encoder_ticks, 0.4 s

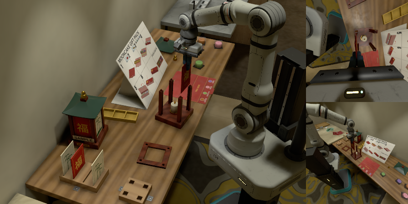R joints 84 -3 120 0 63 70, 98 -358 308, -1 1 -100, 44 -90 -2, 2. Torso joints 513. Base. Camera 1015 732 1242, -44 -65 -62, -83 56 1
3001,2016,3418,2044,2767,2849,2,513,0,0,2048

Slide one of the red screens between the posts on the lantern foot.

3008,2025,3430,2049,2743,2835,0,513,0,0,2048
